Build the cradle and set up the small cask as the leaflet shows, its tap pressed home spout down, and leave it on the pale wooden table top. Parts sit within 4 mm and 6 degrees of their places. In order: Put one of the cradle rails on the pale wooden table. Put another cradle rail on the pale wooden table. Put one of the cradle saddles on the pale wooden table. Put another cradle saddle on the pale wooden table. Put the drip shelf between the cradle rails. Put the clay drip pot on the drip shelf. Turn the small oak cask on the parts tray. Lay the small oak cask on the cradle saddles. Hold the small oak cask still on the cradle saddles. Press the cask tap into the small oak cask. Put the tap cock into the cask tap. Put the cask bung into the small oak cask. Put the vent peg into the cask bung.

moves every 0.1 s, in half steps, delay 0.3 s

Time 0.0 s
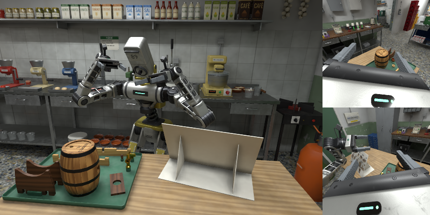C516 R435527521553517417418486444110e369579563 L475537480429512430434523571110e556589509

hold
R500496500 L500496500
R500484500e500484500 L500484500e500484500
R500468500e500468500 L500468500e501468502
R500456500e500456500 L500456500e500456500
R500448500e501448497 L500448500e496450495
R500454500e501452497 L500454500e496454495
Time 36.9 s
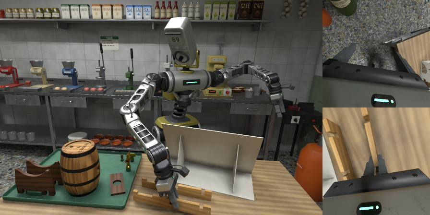C516 R514640406535593490473499404012e461574474 L676592538530593477439500421110e649532621

hold
R498508501502500499500
R498514501502498499500
R498514501
R500508500
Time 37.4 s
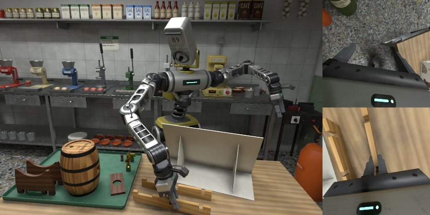C516 R513641406535593490473500404012e461574474 L676592538530593477439500421110e649532621

R500504500
R502502499
hold
R500502500
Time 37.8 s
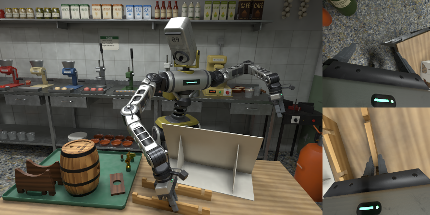C516 R513643406535593491473500404012e462575474 L676592538530593477439500421110e649532621

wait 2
R500502500500500500516 L502484496501502497500
L504466491
L507446489500500496500
R500498500 L513430490498498492500
R497480502 L511418496495494487500
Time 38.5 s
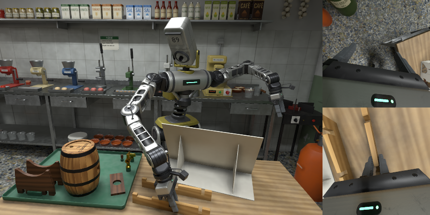C516 R513644406535593491473500404028e462575474 L676591538530592477439500421110e649532621

R492462502 L505412501491490484500
R489448502 L499416505484496481500e481480523
R488440503499504498500e468470500 L494426506482504481500
R483442507499512498500 L496446505484506484500
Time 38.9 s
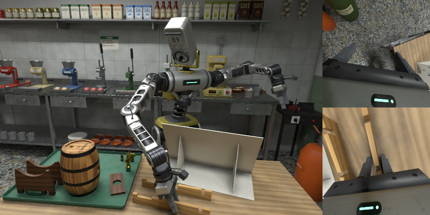C516 R513642406535593491473500404028e461574474 L678576536536590476440502420110e650534620

R477444511499522498500 L497468502490506490500
R468436516495534496500 L498484501494504494500
R459422524494542494500
R451418531494542494500
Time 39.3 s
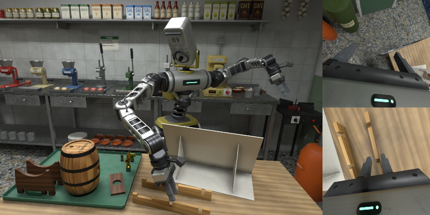C516 R510630407535593488469500405028e454569475 L678560537548581465440500420110e644529627

R449418532495540496500
R448418535497540495500
R445418537496538493500
R440420537494538494500
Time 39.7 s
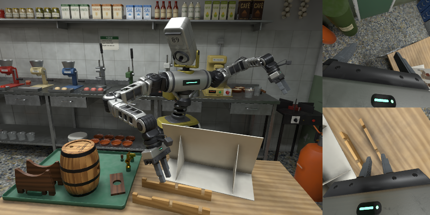C516 R501614412533591474443497418028e438561483 L677558537549578462439500421110e643528628

R442422536495540496500
R447430533496538498500
R452438528496536498500
R459444524496532498500
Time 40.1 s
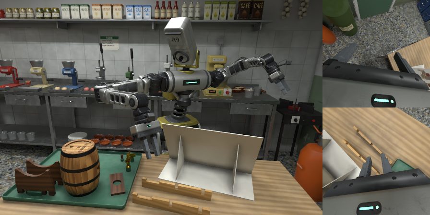C516 R489595421527588461421497439028e425553495 L677558537549579462439500421110e643528628

R460448523495530499500
R451438526492536498500
R443428533491542496500
R443428533490540494500
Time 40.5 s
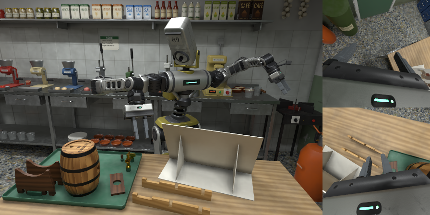C516 R478581427517586451407497463028e419547504 L677558537549579462439500421110e643528628

R448434530490536494500
R460450523491526496500e491500521
R474470515495516499500
R487486505
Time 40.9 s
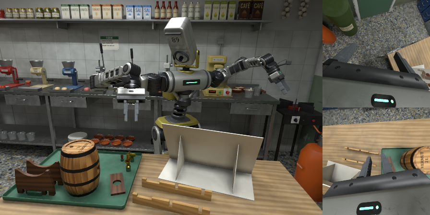C516 R467566434504581442400498491028e415544513 L677558537549579462439500421110e643528628

R496496500500502500500
hold
hold
B500500502
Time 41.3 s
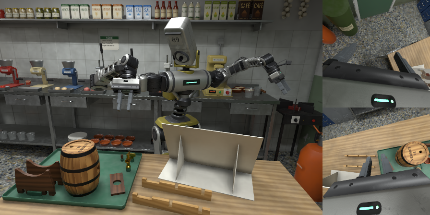C516 R460558438497579438400500505028e413544516 L677558537549579462439500421110e643528628

B499500509
B499500519
L500500500 B499500529
R502500499 L501500502 B498500538
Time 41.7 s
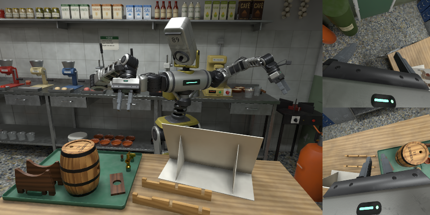C516 R461558438497578438400500505028e413544516 L678558538549579462439500420110e643528629

B497500546
B497500554
R503498501 B497500561
B496500566
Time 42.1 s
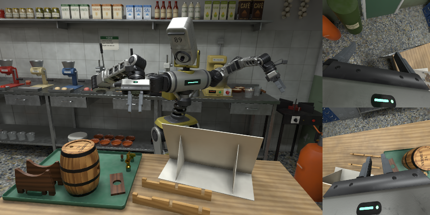C516 R475558432503579438400500495028e418544507 L680558553553579468448500415110e637528639

L501500502 B496500571
B496499575
L500500500500498500500 B496499577
B496500578
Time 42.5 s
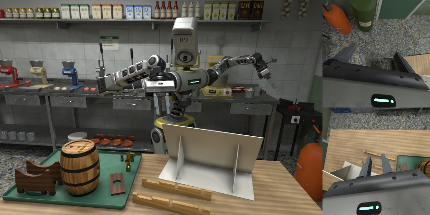C516 R503558426515579440403500476028e432544489 L681558584558579478465500406110e623528659

B496500578
L500500502 B496500577
R500500500 B496500574
B496500570
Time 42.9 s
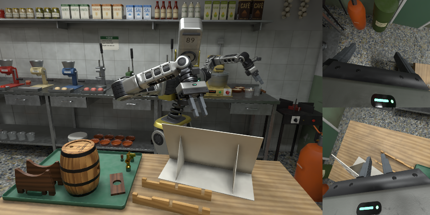C516 R538558425529579445411500454028e454544470 L673558622562578493489500401110e599527680

B496499565
B496499559
B497500552
R498500499 L501500498 B498500544
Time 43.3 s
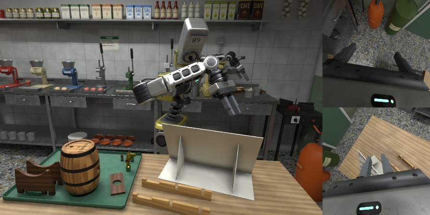C516 R571558433540579453424500435028e480544457 L658558655562578507512500401110e572527695

B499500535
B499500526
R499502497 L501500498 B499500517
R496500498 L503500499500502500500 B499500507
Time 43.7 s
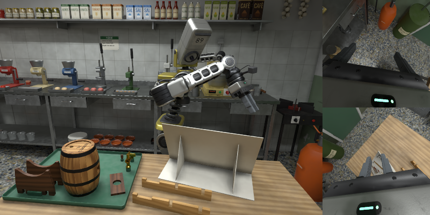C516 R591558441547579460435500424028e499544451 L643558674560578516527500404110e551527701

R498500499 B492500499
B479500493
B464501488
B452501485
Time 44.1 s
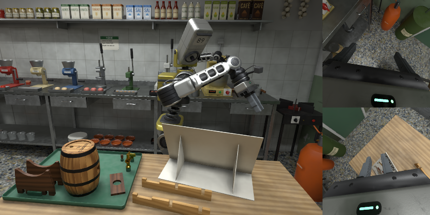C516 R596558444549579462438500421028e505544450 L639558679559578518530500405110e544528703

B446501484
B445501483
B449501484
L500502500 B457500487
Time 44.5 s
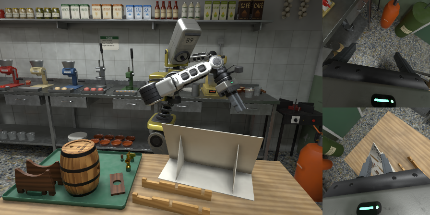C516 R574558445547579460435500424028e487544454 L626558678560579516526500403110e534528705

B470500491
B486500495
B499500494
B505500485
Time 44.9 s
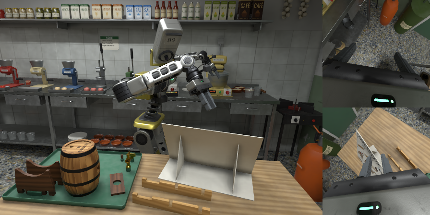C516 R546558447546578458432500427028e458544461 L609558678561578513522500402110e518528709

B507500471
R496500499 L499498497 B507500458
R496500499 B508499447
L502500499 B510499438
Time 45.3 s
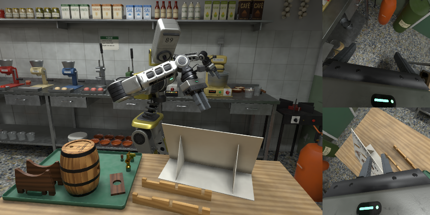C516 R541558445544579456429500429028e452544462 L612558673561578511518500402110e518528709

R498500498500502500500 B511499432
L500500498 B511499429
B511499428
B512500430
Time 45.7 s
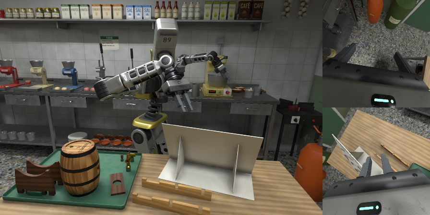C516 R519558436536578449418500443028e436544468 L629558648562579500501500400110e541528700

B511500436
B509499444
B508499453
B506500464
